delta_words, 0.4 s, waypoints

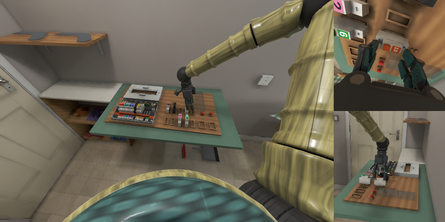R 163 533 580, 27 96 -4, 14 0 99, 60. Base. Head -12 46. Camera 627, 0 72 69, 100 0 0

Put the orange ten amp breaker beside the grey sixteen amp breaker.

R right 0 tipaway 0 close 26 B500500500
